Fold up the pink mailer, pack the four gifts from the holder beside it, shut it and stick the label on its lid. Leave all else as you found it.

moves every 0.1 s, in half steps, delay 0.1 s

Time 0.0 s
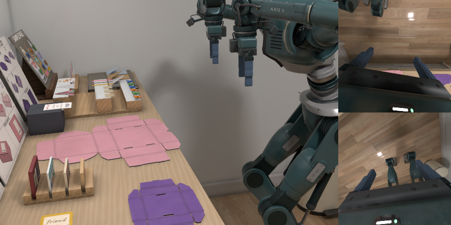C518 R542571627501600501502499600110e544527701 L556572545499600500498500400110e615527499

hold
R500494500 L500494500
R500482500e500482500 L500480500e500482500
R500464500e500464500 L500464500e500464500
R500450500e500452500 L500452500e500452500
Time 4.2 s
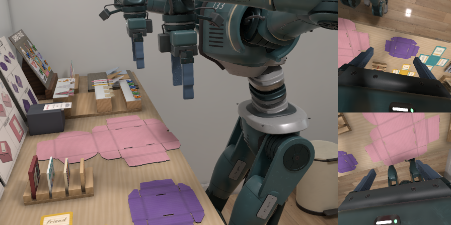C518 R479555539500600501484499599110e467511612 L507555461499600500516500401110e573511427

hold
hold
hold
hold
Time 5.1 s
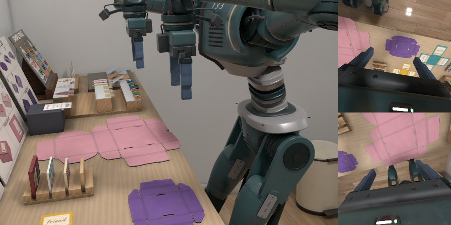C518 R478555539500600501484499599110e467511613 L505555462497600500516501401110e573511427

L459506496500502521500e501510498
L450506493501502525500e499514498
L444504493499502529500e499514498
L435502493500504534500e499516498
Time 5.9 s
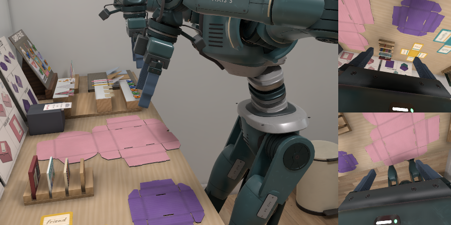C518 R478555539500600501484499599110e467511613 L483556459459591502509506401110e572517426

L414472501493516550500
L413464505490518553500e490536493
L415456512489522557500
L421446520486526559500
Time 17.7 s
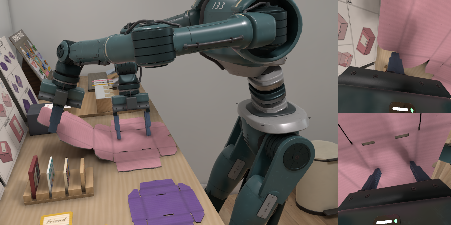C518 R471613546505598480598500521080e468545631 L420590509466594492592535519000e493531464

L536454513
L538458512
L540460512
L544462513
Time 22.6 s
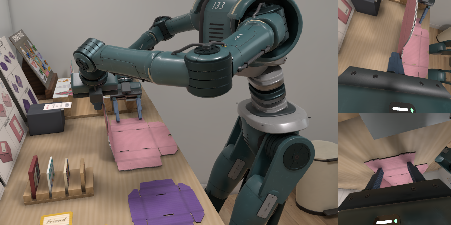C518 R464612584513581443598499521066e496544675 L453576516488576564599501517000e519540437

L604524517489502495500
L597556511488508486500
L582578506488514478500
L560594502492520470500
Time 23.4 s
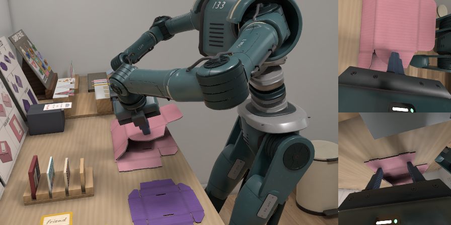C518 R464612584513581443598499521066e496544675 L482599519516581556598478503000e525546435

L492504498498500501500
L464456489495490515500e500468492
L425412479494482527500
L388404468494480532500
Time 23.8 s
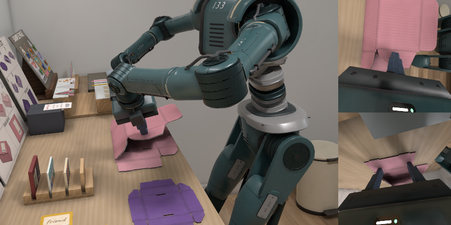C518 R464612584513581443598499521066e496544675 L478595518510583555598484506000e524545435

L375426458496482528500
L410460431497488518500
R500522500 L463486416
R500510500 L514500441
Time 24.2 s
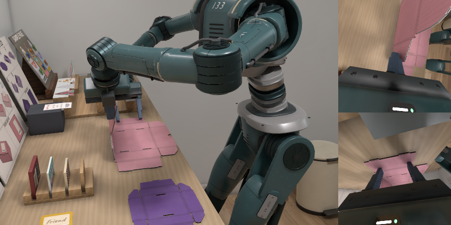C518 R464612584513581443598499521066e496544675 L459582506491585552599500517000e523538435

R502496494505496506510 L541504483
R504490472511470518500 L553504510
R508484448522438532500 L557504513498500499500
R507486435528422540500 L555508511498500499500
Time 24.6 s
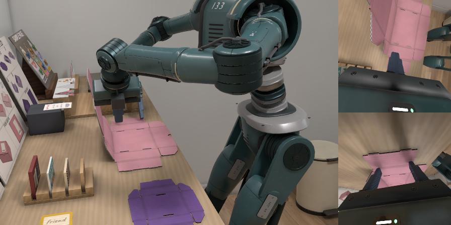C518 R465610579515587453590508542076e490544670 L469583503491585551599500517000e533538429

R505488435527420542500e421486411 L552512514498500499500
R505492435528420540500 L550516522
R503496434528420540500 L548520527498500499500
R502502432528420540500 L541526529
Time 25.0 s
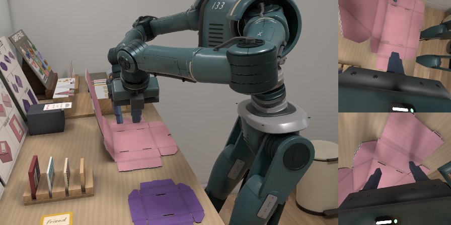C518 R466608566508597478548516586076e475541650 L479586507491586550598501517000e538538428

R502506432527420542500 L536528532498500499500
R502508432525422541500 L531532535e488504507
R503512436524426537500 L528534538498502499500e484508505
R500526458516454524500 L526534537
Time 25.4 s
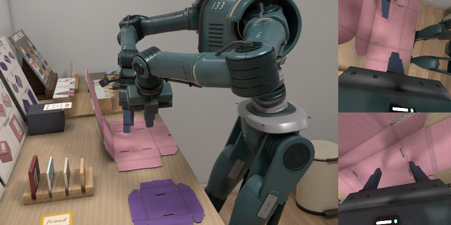C518 R466609553489599494497506600076e468538633 L485592513491587549599500517000e538539428

R498538485 L526534537498500499500
R496530499 L526534537
R487520500 L526534537498500499500
R465520498 L523536534
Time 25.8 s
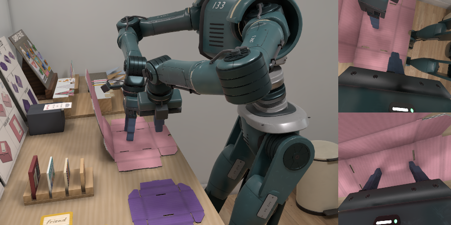C518 R466613549483598498482499598076e466539623 L492599522491587548599501517000e533544431

R441518495498500499500 L522536536498500499500
R430520495 L522534536
R432520496 L520534536498500499500
R456520499 L512540522
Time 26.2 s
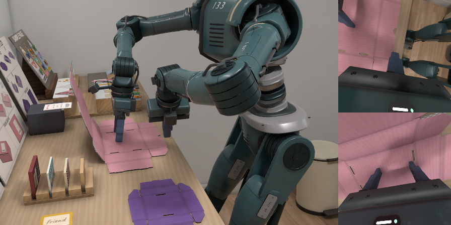C518 R456613548484599498482499598076e466538622 L496606529491588547599501517000e529548433

R482520503 L498542506
L494528498
hold
hold
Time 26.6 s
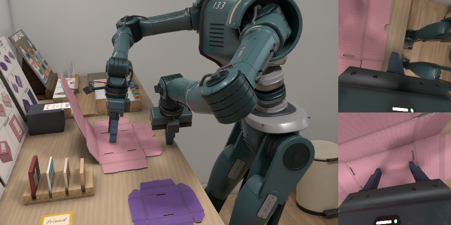C518 R453613548483599497482500598076e466538621 L497612530491588547599501517000e528552435

R505522506498500499500 L481504500
R513526506498498499500 L466504502
L459504498
L467502492
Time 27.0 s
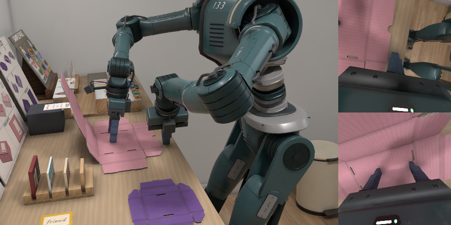C518 R453613548481598497481500598076e466538622 L493612530492588546599500517000e526552436

R513526506 L478498489
L482494490
L485488495
L485484495
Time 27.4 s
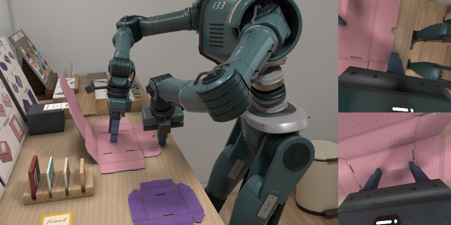C518 R454613548481598497481500598076e466538622 L491611529493588547599499516000e526552436

L485480495e494482498
L482476497
L480474496
L480474496
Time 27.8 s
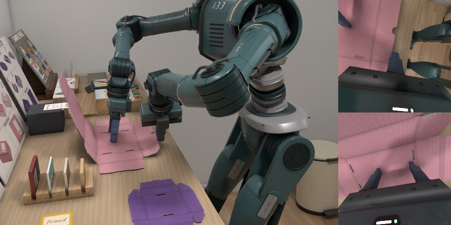C518 R454613548481598497481500598076e466538622 L490608529493588546599499517000e525549436

L476474495
L472476496
L470478495
L472482496
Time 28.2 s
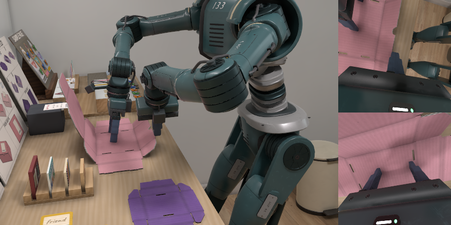C518 R454613548481598497481500598076e466538622 L488603528493588546599499516000e524547436

L498496501
L525510506
L535526509
L531536507500500500500
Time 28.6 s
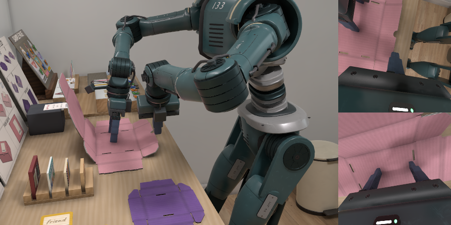C518 R454613548481598497481500598076e466538622 L490603529492588546599500517000e525547435

L520542504
L510538503
L502524501
L500508500
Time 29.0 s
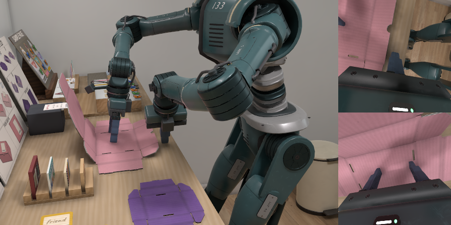C518 R454613548481598497481499598076e466538622 L494611530492588546599500517000e526551436

hold
hold
hold
R507526504 L485498493
R501526504 L472494487
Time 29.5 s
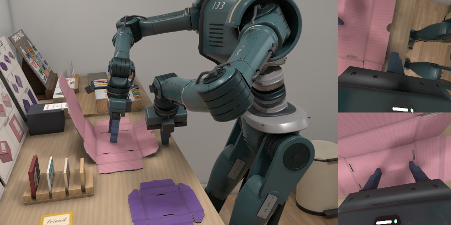C518 R454613548481598497481499598076e466538622 L494611530492588546599500517000e527552436

L472488487
L479482494
R501526504 L478474495
L473466494
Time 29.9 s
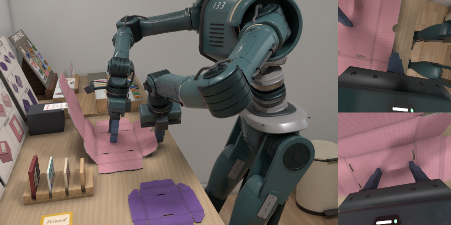C518 R454613548482598497481500598076e466538622 L490608528492588547599500517000e526550436

L465466491
L461470492
L457476491e484482505
L452482492
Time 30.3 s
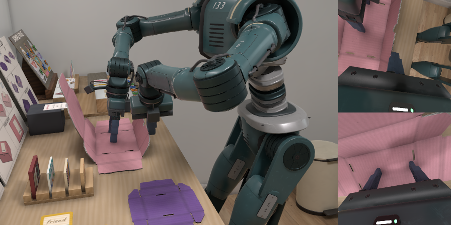C518 R454613548482598497481499598076e466538622 L484601527492588547599500517000e524547436

L453490490
L453496490
L451506489
L449514491
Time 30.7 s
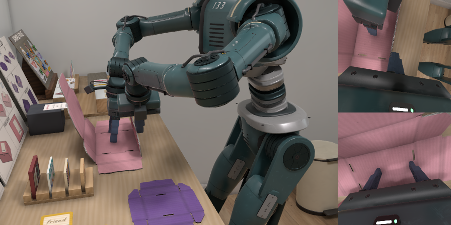C518 R454613548482598497481500598076e466538622 L475600525493588547599500516000e521545437

R499522504499502498500 L453526490
R497520503 L459532492
R497518503 L471528493
L482520497
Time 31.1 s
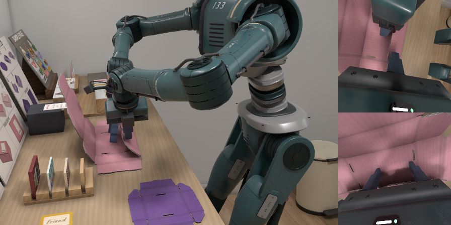C518 R453613548482598497482500598076e466538622 L468603524493588547599499516000e518547440

R499520504499502498500 L487518496
L492514498
L506498500
L526480504
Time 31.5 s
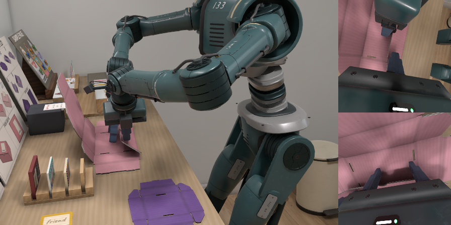C518 R453613548482598497482500598076e466538622 L467604524492588547599500516000e517547440

L548476508
L561482506
L568502483
L567522453502500499500
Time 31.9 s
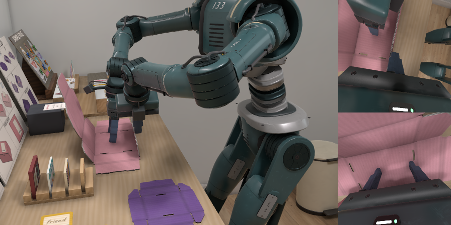C518 R453613548482598497482500598076e466538622 L477599525491588546599501517000e521546437

L550536432514498502500
L528542429524498503500
L511530451518498501500
L500512481508500500500
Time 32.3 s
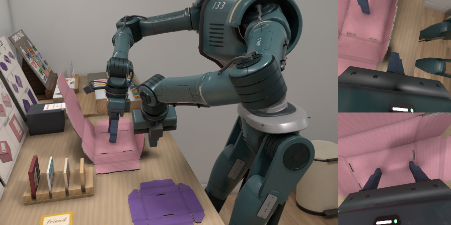C518 R453613548482598497482499598076e466538622 L486607511489583555598501518000e540544428

hold
hold
hold
hold
L452494492500502500500e468498509
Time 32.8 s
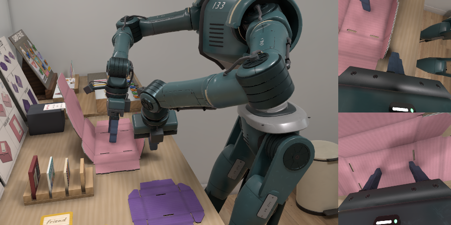C518 R453613548482598497482499598076e466538622 L486607510489582557598500518000e543544428

L407486488498504499500
L398484513498504499500
L423488546496502499500
L457494564496500501500
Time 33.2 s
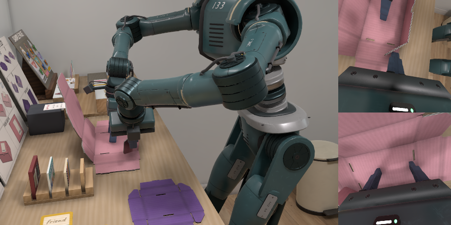C518 R453613548482598497482499598076e466538622 L471604512491582556599500515000e533545431

L481502569494500500500
L508514563
L523518553496500501500
L524516532
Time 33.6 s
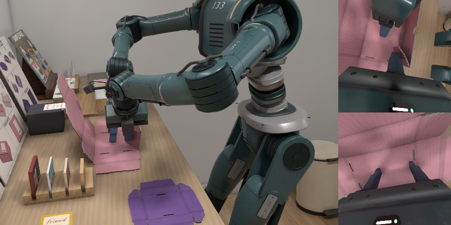C518 R453613548482598497482500598076e466538622 L468605525492584553599500515000e520548438

L512508514
hold
L493502496
L460502473
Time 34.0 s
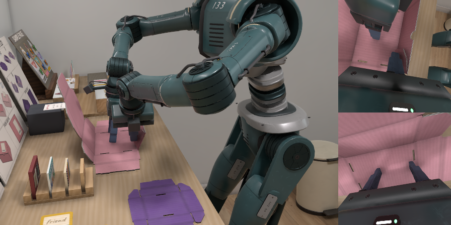C518 R453613548482598497482499598076e466538622 L471606528491585552599501515000e519549439

L429498445500498500500e494488500
L427488417502494507500e517484484
L441480398504490514500e545484468
L453482387505490516500e555482464
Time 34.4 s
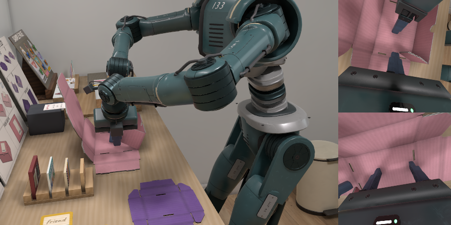C518 R453613548483598497482500598076e466538622 L459605515487584553598504518000e520547438

L452488391505490516500e546486472
L426494419504490514500e510500495
L403502454504490514500
L412518509504490514500
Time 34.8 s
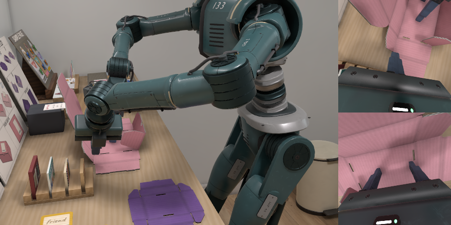C518 R453613548482598497482500598076e466538622 L444602495473579555595515526000e526546435

L446532548504490514500
L511520554501494509500
L563496540
L573484549496500499500
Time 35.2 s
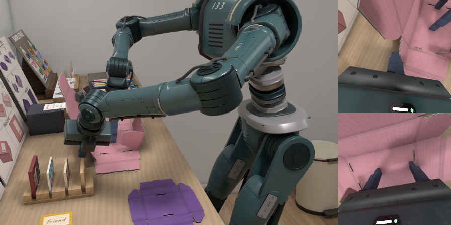C518 R453613548483598497482499598076e466538622 L440605502465576555593521531000e522549437

L552484570492500498500
L515490582487500500500
L491504577483498501500
L471518562485498502500
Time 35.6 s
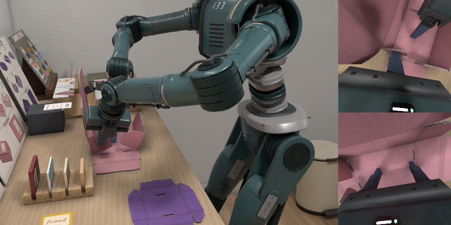C518 R453613548482598497482499598076e466538622 L449603516464580549593523530000e523547436

L462526543488496505500
L468520522
L485510508
L494504500
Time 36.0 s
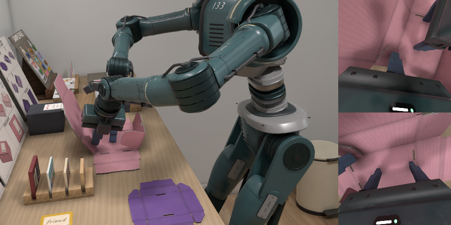C518 R453613548482598497482499598076e466538622 L443606524462582542591527530000e513550444

R499516502 L505502497
R499504504 L543498488
R499490510496502501460 L582486477495500496540e546478458
R492474539485504508460 L576454471476504484540
